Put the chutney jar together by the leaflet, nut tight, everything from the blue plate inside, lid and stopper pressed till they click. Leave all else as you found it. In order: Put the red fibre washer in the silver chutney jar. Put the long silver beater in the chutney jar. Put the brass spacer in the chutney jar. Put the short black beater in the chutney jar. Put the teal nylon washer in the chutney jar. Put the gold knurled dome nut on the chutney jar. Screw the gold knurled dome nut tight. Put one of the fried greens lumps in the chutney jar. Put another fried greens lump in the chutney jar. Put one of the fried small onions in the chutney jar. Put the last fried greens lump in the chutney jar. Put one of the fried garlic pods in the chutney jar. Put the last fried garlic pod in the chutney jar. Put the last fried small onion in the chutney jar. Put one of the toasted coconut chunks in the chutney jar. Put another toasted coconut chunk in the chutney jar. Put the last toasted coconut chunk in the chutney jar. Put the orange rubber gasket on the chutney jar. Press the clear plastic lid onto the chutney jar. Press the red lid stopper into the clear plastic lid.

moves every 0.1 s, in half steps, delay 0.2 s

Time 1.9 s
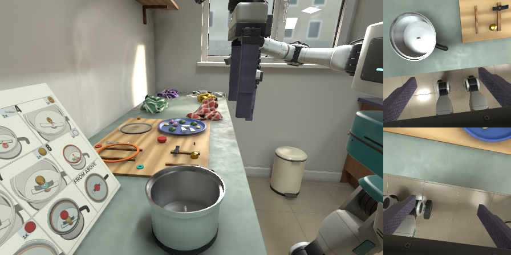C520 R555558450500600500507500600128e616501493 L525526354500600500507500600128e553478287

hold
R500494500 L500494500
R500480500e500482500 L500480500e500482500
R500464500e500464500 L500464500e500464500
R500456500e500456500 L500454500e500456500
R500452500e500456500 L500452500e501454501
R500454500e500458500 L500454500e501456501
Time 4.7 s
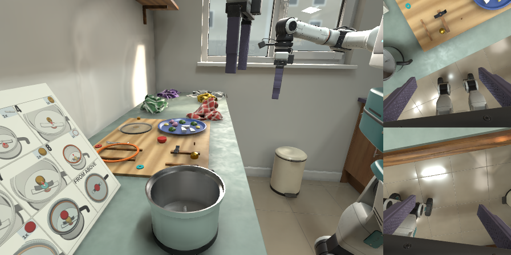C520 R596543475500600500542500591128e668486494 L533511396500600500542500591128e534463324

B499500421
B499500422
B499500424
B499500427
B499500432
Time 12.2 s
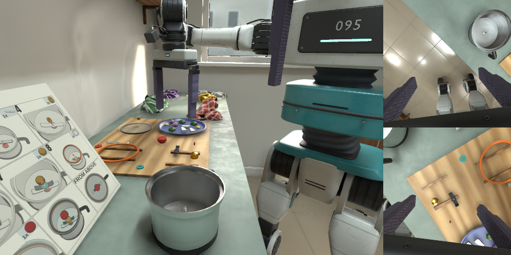C520 R490543399500600500426500567128e493486474 L546511316500600500426500567128e616463296

hold
hold
hold
hold
R487506505500504500460
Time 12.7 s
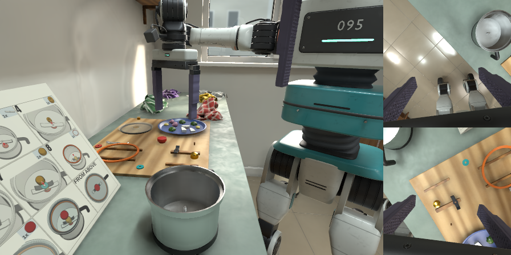C520 R490543397500600500425500566128e491486471 L548511315500600500425500566128e618463296

R468512511500508500460
R443524521500516500460
R420532527500522500500
R408538532500526500460
R399540535500528500460
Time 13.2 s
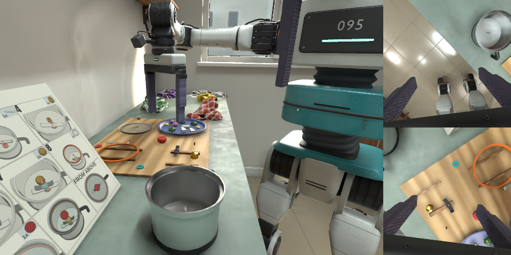C520 R480546400500600500431500572111e492487473 L548511315500600500425500566128e618463296

R395542536500528503460
R397542535500528503476
R397542535500528503500
R395542534500530503500
R395542534500530503500e485504464
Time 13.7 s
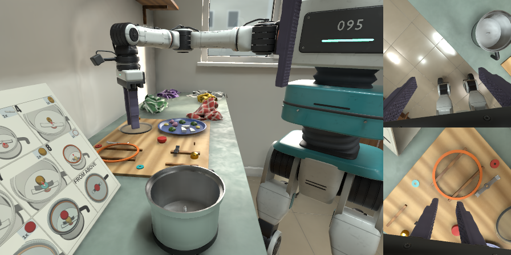C520 R453558410501600500452501588037e492489474 L548511315500600500425500566128e618463296

R397540535500528503500
R401536531500526506500
R412536527500524506500
R434526521500518506500
R457516512500512506500
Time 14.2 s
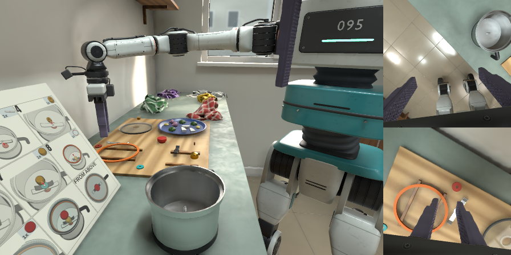C520 R425569419501600500477500597037e488492462 L548511315500600500425500566128e618463296

R479506505
hold
hold
hold
R500502497
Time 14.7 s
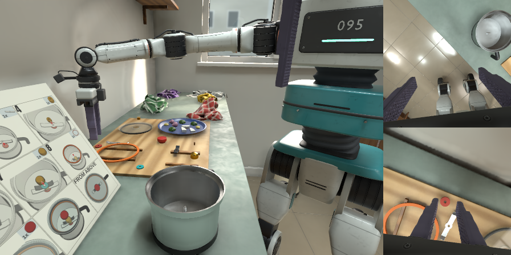C520 R417572422498600500485500599037e486495453 L548511315500600500425500566128e618463296

R500504497
R501508499
R501510499
R501510499
R501510499
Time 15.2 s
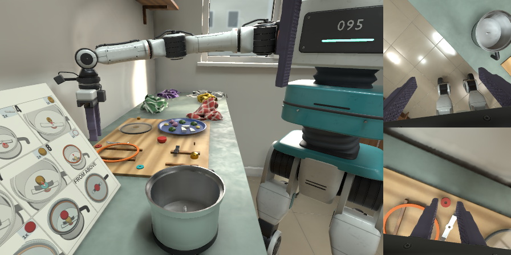C520 R417573422498600500485500599037e486495453 L548511315500600500425500566128e618463296

R501510499
R503510497
R503510497
R501510499
R500510500
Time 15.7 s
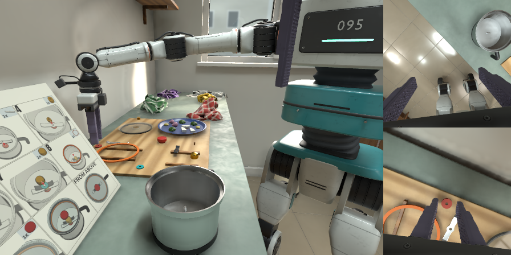C520 R418576421498600500484500599037e486496453 L548511315500600500425500566128e618463296

R500510500
R500512500
R500512500
R500510500499500501500
R500510500
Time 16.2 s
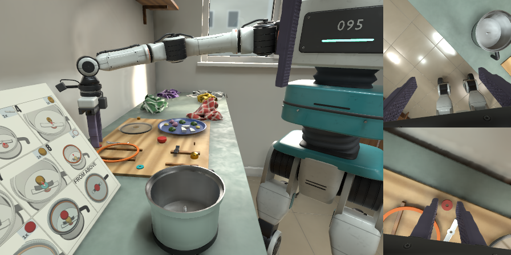C520 R418579421498600500485500599037e486497452 L548511315500600500425500566128e618463296

R500510503
R500510500
R500510500
R500500500
hold
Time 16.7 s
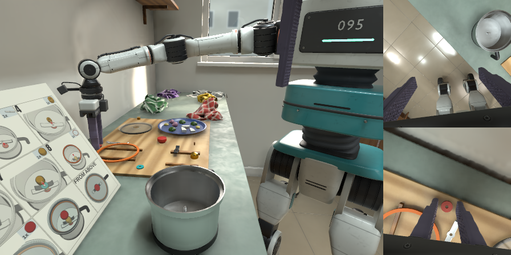C520 R418581421497600499485500599037e487498453 L548511315500600500425500566128e618463296

hold
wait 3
R500500500500500500482
hold
hold
hold
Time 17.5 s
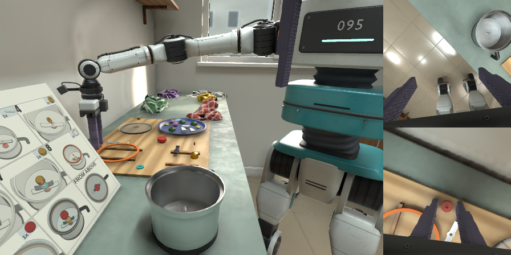C520 R418581421497600499485500599037e487498453 L548511315500600500425500566128e618463296

hold
hold
R500490500500500500495
R503478497501500499500
R514466485
R527460468500500497500
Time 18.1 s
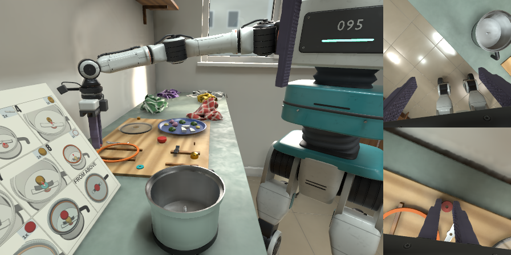C520 R418580421497600499485500599023e487498453 L548511315500600500425500566128e618463296

R550462446
R569466422500500497500
R580470411
R586474405e495488487
R588476405e494488478
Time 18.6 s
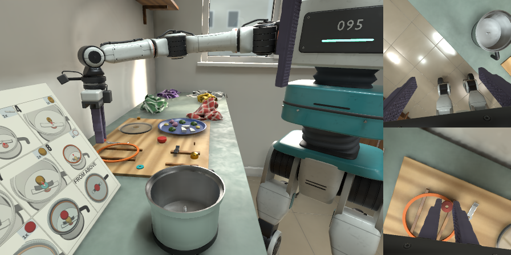C520 R429571409498600500485500599023e487494457 L548511315500600500425500566128e618463296

R588474405e493490469
R587474403
R587474403
R587474403
R588474405
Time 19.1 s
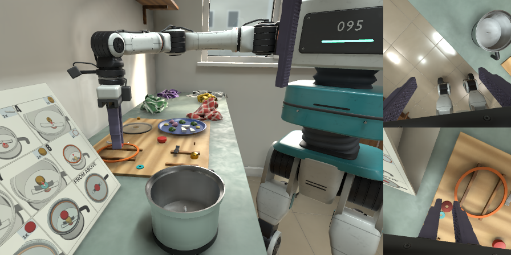C520 R452563383499600500485500599023e486492451 L548511315500600500425500566128e618463296

R587476403
R586476405e504486419
R586480405
R586484405
R582494409
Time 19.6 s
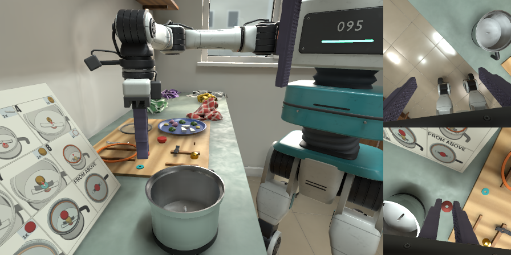C520 R477556357499600500485499599023e485490431 L548511315500600500425500566128e618463296

R575504417
R553522440
R533538465
R514552485e507516487
R501556496e503518497
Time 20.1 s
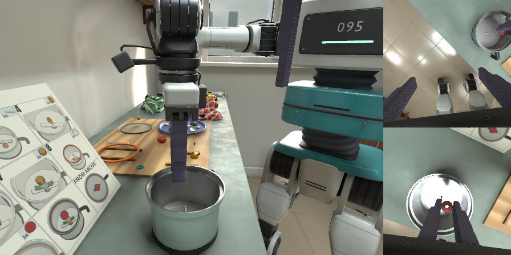C520 R497556334499600501485499599023e492491408 L548511315500600500425500566128e618463296

R500546500
R500530500
R499514501
hold
hold
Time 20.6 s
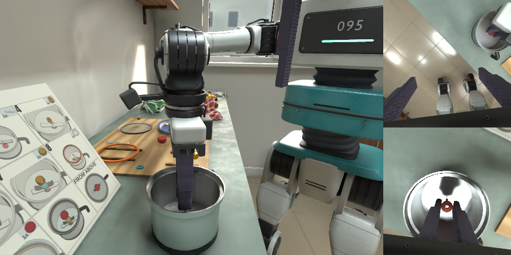C520 R499568332500600500485500599023e493496407 L548511315500600500425500566128e618463296

hold
R500500500
R500504500
R501506501
R501508501
R500508500
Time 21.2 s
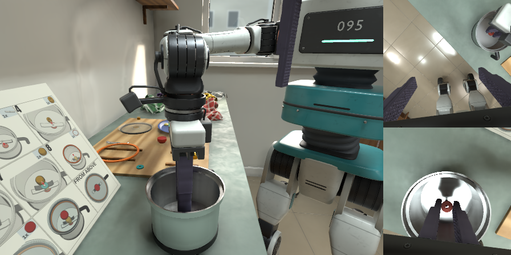C520 R499570332500600500485500599023e493496407 L548511315500600500425500566128e618463296

R500508500
R501508499
R500510500
R500512500
R500512500
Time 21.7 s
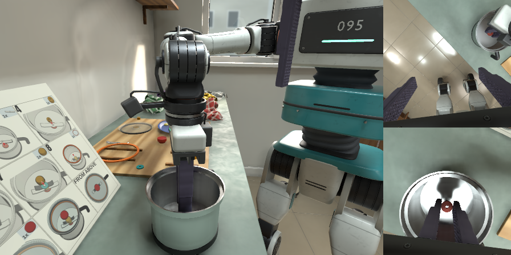C520 R499572332500600500485500599023e493497407 L548511315500600500425500566128e618463296

R500512500
R500510500
R499510501
R499510501
R499512501
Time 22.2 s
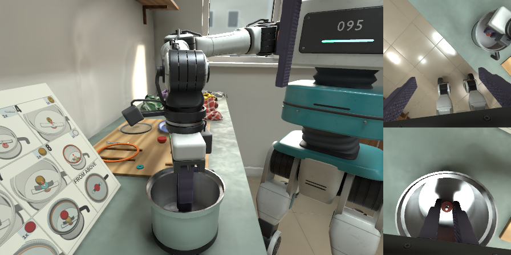C520 R499575332500600500484500599023e493499406 L548511315500600500425500566128e618463296

R499512501
R499512501
R499512501
R499510501
R499508501
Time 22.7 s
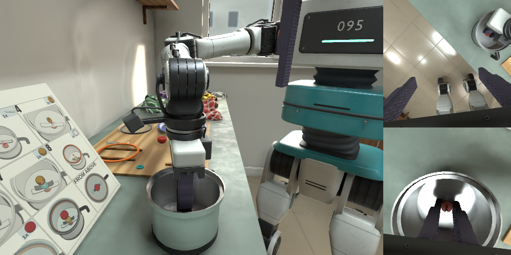C520 R499578332500600500484500599023e494500406 L548511315500600500425500566128e618463296

R499506501
R499504501
hold
hold
R499500501501500499510
hold
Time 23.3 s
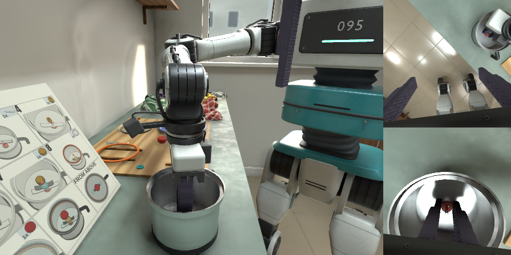C520 R499579332500600500485500599023e494501406 L548511315500600500425500566128e618463296

hold
hold
R501498499
R501486499
R501468499
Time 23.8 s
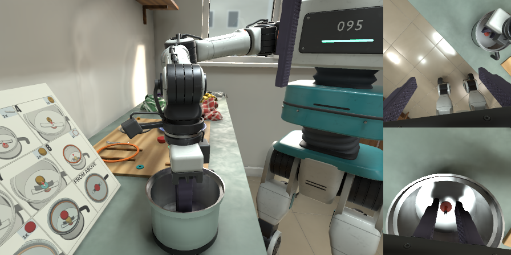C520 R499579332500600500485500599033e494501406 L548511315500600500425500566128e618463296

R500444500
R499424501
R496414504e493456505
R492418514500502500494e490454510
R474440536500504500500
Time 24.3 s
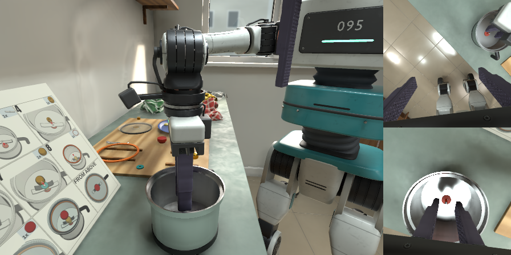C520 R499565332500600500484500599033e493496407 L548511315500600500425500566128e618463296

R457466561501504499500
R441488581501506499500
R433502593501508499500
R429514597501508499500e482500593
R429518597501508501500
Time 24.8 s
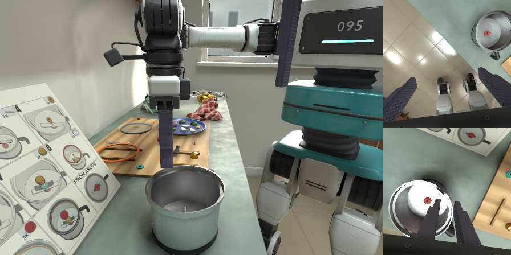C520 R488554347500600500489500599027e487490420 L548511315500600500425500566128e618463296

R430522596501508501500
R430524596501508499500
R429524597501510499500
R429524597500510500500
R430524596501508501500
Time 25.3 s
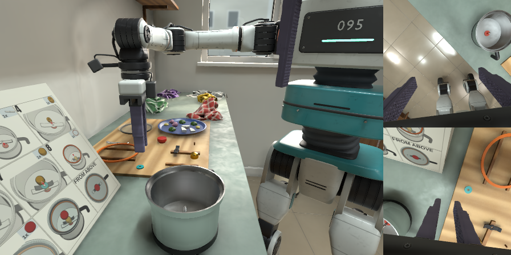C520 R468559374501600500497500600027e485491445 L548511315500600500425500566128e618463296

R430524596501508501500e513498559
R430524596501508501500e513496550
R430524596500508500500e511498541
R430526596500508500500
R430524596501508501500
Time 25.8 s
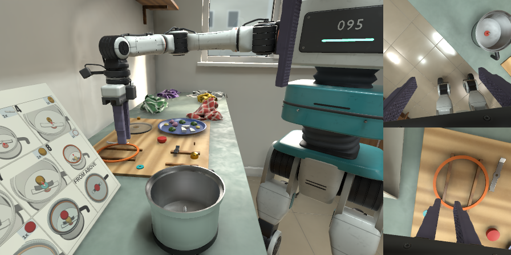C520 R449566401501600500505500600027e488492463 L548511315500600500425500566128e618463296

R434522592501508501500
R439522583500508503500
R454516561500506503500
R470510538
R485504516
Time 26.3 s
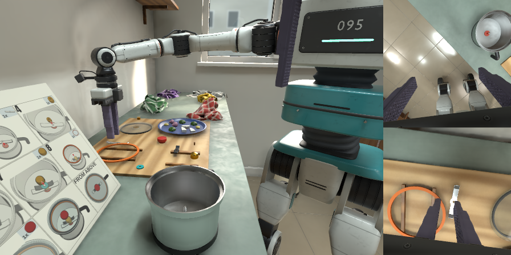C520 R431573426501600500512500599027e491493469 L548511315500600500425500566128e618463296

hold
hold
hold
R500508500500502500500
R501520499
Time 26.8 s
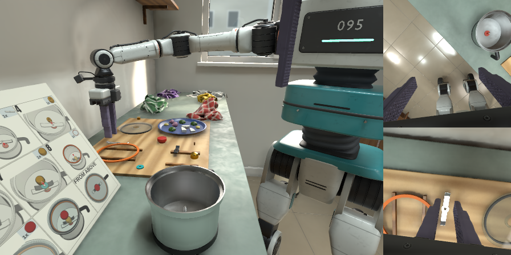C520 R428573429500600500513500599027e491493469 L548511315500600500425500566128e618463296

R501528499
R501530499
R500526500
R500516500
R500508500
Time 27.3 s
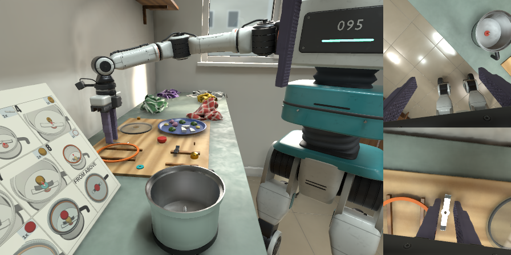C520 R429580429500600500514500599027e490495468 L548511315500600500425500566128e618463296

hold
hold
R500500500500500500482
hold
hold
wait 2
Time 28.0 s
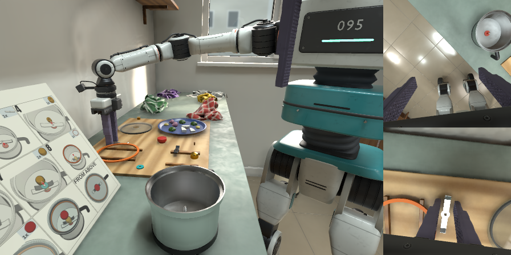C520 R428581429500600500514500599027e490496468 L548511315500600500425500566128e618463296

hold
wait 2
R500492500
R501480499
R509466487500496500500
R519458471500490500500
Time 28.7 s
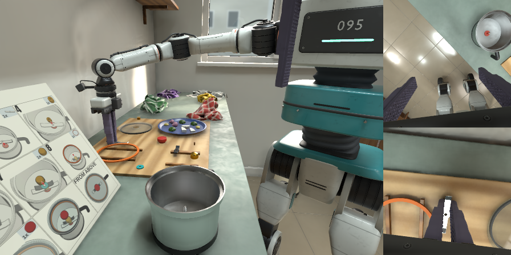C520 R428580429500600500514500599012e490496468 L548511315500600500425500566128e618463296

R538460445500482500500
R554466422500476500500e495488493
R563468406500472500500e491488481
R568470400500468497500e489492471
R570472398500468497500
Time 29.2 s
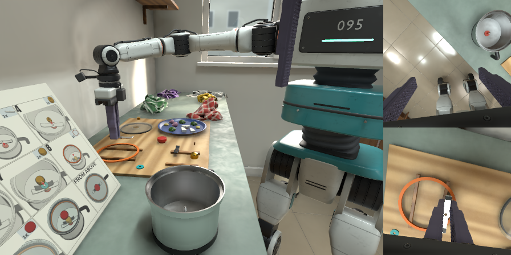C520 R438570415499600500498500600012e490493469 L548511315500600500425500566128e618463296

R570472398499468499500
R570472398500468500500
R568472397500468500500
R568472397499468499500e487494428
R568474400500468497500e492490427
